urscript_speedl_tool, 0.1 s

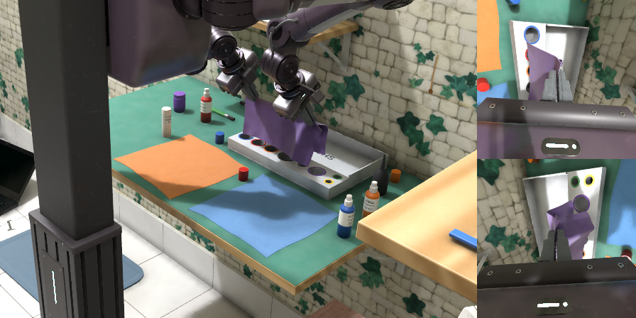R 202 670 1455, 43 80 42, -57 60 -56, 2. L 69 672 1589, 43 80 42, 57 -60 56, 2. Base. Camera 852, 2 48 88, 100 -5 0

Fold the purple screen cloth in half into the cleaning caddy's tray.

speedl(in_tool([0.028, -0.111, 0.106, 0.26, 0.00, 0.01]), a=5) # right
rq_move(253) # right
speedl(in_tool([-0.030, 0.115, 0.101, -0.26, 0.01, 0.01]), a=5) # left
rq_move(253) # left
set_base([0.000, 0.000, 0.00])
